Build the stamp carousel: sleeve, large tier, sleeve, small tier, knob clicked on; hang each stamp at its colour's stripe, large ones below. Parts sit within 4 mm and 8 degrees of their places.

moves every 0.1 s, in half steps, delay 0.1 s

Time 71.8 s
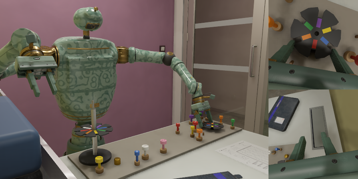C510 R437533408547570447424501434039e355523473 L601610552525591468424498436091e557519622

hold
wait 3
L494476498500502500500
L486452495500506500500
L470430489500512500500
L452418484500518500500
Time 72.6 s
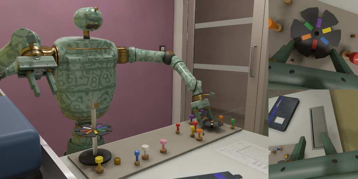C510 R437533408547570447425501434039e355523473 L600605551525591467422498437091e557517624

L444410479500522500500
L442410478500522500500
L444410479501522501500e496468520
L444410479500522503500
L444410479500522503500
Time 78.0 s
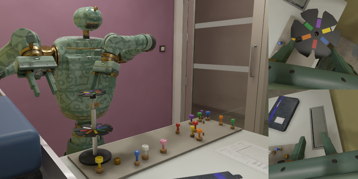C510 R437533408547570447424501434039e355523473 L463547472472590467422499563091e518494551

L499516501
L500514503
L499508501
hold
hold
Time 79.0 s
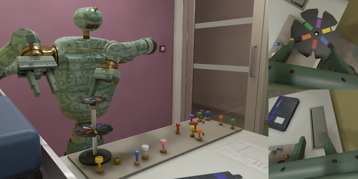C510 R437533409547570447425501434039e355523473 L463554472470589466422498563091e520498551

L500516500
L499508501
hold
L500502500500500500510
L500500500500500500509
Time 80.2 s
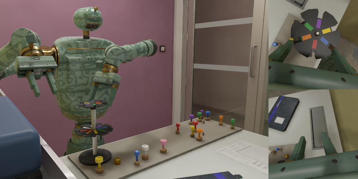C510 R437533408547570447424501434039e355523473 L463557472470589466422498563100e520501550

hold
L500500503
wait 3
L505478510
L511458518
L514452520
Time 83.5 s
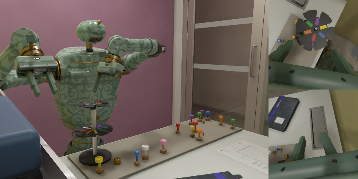C510 R437533408547570447425501434039e358534467 L466547476471589466422498563100e527501552

L528532522492494503460
L546550530488490508460
L554564532484486509480
L555576525484486509500
L553584510484486509500e551564540
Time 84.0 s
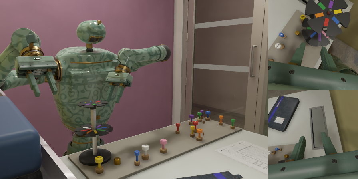C510 R437533408547570447425501434039e358534467 L476560483469583454417500555040e539508561

L546588487482486511500e534572525
L536588468482486511500
L523588456482486508500
L512586447482484508500
L502584440482484508500
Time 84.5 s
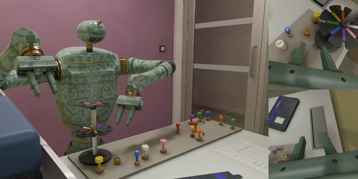C510 R437533408547570447425501434039e358534467 L486584476469571437410499544040e547528567

L496578441482486508500
L496558453486490506500
L497538468490492505500
L497518482
hold
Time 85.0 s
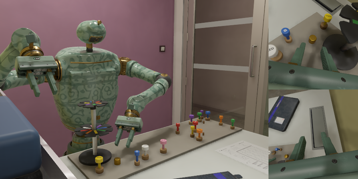C510 R437533408547570447425501434039e358534467 L485600464471562427406497535040e541549562

hold
L500500500
L499502499
L495508488
L492516476
L490522469
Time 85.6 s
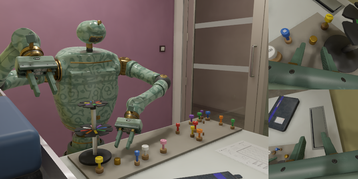C510 R437533408547570447425501434039e358534467 L485601462471561426406498535040e539550561

L488524468
L488524468
L490522469499498499500
L492516476
L493512483
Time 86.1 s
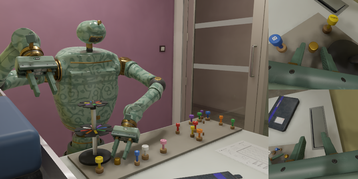C510 R437533408547570447425501434039e358534467 L482608453472561426406498534040e531553554

L497506492
hold
hold
hold
hold
L500500500499500501460
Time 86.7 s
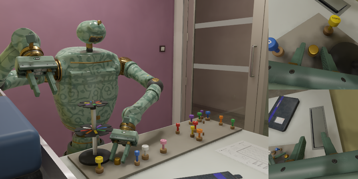C510 R437533408547570447425501434039e358534467 L481610451472561426406498534040e528554552

hold
hold
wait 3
L505484512
L510468528
L512456540
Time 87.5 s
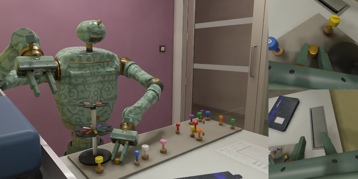C510 R437533408547570447425501434039e358534467 L481609451472561426406498534025e530554553

L516454549
L519448560
L519440563500502500500
L508422548500506500500e542454534
L495404527500510500500
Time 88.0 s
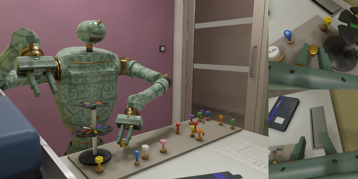C510 R437533408547570447425501434039e358534467 L486596465472561426406498534025e543547564

L485396511500512500500
L483394501500514500500
L482392500500514500500
L482392500500514500500
L477394499500514500500
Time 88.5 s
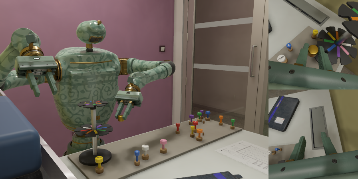C510 R437533408547570447425501434039e358534467 L483569469464561429410499544025e547527566

L471398496499514501500
L454408494499516501500
L437426490500516500500
L418462486500514500500
L410496484500514500500
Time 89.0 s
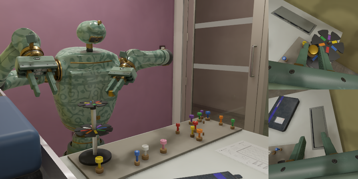C510 R437533408547570447425500434039e358534467 L473544467455561435417499556025e541513561

L426512487499510501500e461500463
L450512493499506501500e473500476
L476506497
hold
hold
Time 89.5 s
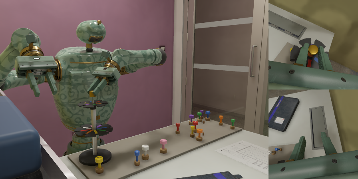C510 R437533408547570447425501434039e358534467 L456545464449560438422499563025e532513553

hold
L497508503
L497520503
L500522503500502500500
L501520501
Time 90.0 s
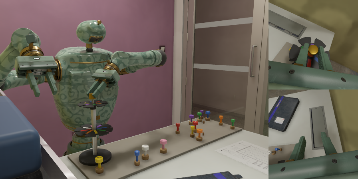C510 R437533408547570447425501434039e358534467 L456548464449560438422499563025e532515552

L501518501
L499516501
L499510501
hold
hold
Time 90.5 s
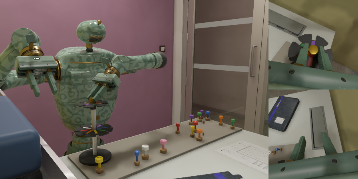C510 R437533408547570447425501434039e358534467 L456551464449560438423499563025e533517552

L499506501
L499510499500500500500
L497514497
L497518497
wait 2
L497506500
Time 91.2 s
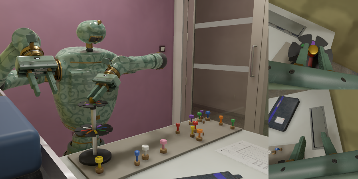C510 R437533409547570447425500434039e358534467 L456551464448558437423499563025e533518552

L499498501
R500498500 L500496503
hold
hold
L499496501
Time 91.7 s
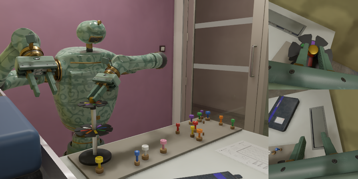C510 R437533408547570447425501434039e358534467 L456551464449560439423499563025e533518552

hold
hold
L499496501
hold
hold
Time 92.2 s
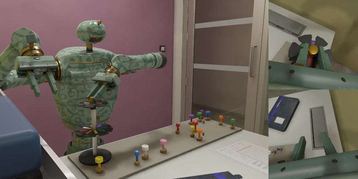C510 R437533408547570447425501434039e358534467 L456550464449560439423499563025e533517552

hold
L499488501
L499476501
L499472501
L499476501
L500486503
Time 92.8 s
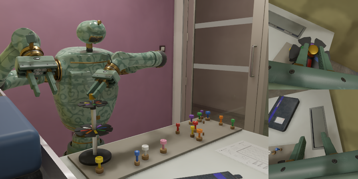C510 R437533408547570447425501434039e358534467 L456547464449560439423499563025e533515552

L501494501
hold
L499498501
L499500501
L499510501
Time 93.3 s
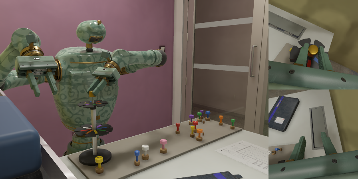C510 R437533408547570447425501434039e358534467 L456545464449560439423499563025e533515552

L501520501e501502501
L501522501e501502501
L499518501e501508499
L499518501
L500516500
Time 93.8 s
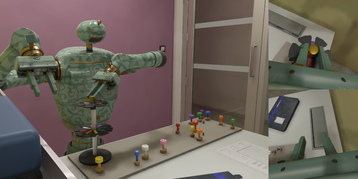C510 R437533408547570447425501434039e358534467 L456550464449560438423499563025e533516552

L499508501
hold
hold
L497508500
L497512500500500500500
L496516499
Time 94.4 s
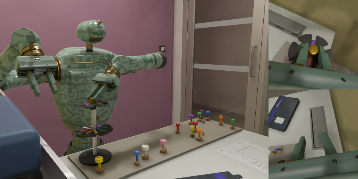C510 R437533409547570447425501434039e358534467 L456551464448559438423499563025e533517552

L496522496
hold
hold
hold
L497510500
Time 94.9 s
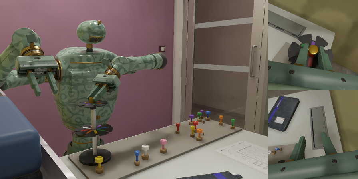C510 R437533409547570447425500434039e359534467 L456551464448558437422499563025e533518552

L499500501
L500498503
hold
hold
hold
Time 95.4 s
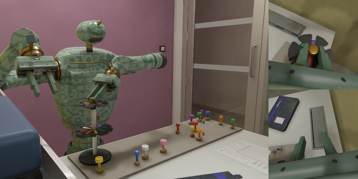C510 R437533408547570447425501434039e358534467 L456551464448559438423499563024e533518552

L499498501
hold
L499496501
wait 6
L499486501
L499474501
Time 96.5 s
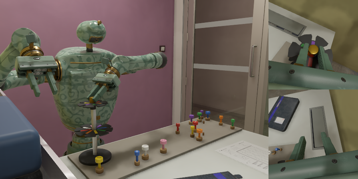C510 R437533408547570447425501434039e358534467 L456551464448559438423499563024e533517552

L499470501
L500474503
L500484503
hold
hold
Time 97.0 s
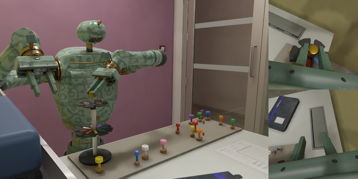C510 R437533408547570447425501434039e358534467 L456545464448559438423499563024e533514553

hold
L500508500499500501500
L501518499497500503500
L500520500
L500518500
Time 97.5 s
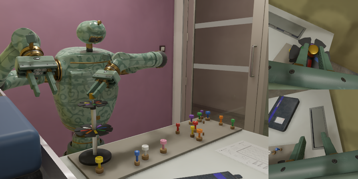C510 R437533408547570447425501434039e358534467 L456548464448558438423498563024e533516553

L499518501
L500518503
hold
L500502500
hold
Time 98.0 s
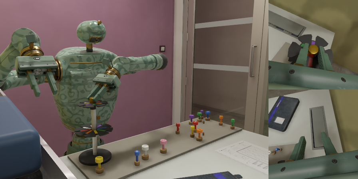C510 R437533408547570447425501434039e358534467 L456551464447558437423498563024e534519552

hold
L499500501
L499498501
hold
L499498501500502500515
Le500492503
hold
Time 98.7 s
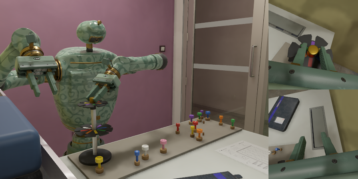C510 R437533408547570447425501434039e358534467 L456551464447558438423498564040e534519552

hold
L500500500501498499500
L500496500509498492500
L499490501518500486500
L497486500523500480500
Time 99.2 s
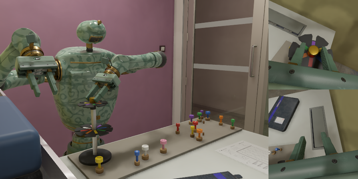C510 R437533408547570447425501434039e358534467 L456551464450563440423498563039e532516552

L499488499527500476500
L499486501528500477500
L499484501527500479500
L500486503523500480500
L500488503520500483500
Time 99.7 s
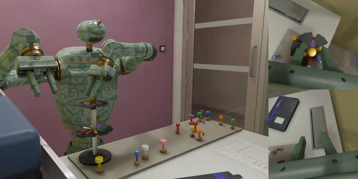C510 R437533408547570447425501434039e358534467 L456547464465584459423498563039e519506546

L500492500512498489500
L500496500
hold
hold
hold
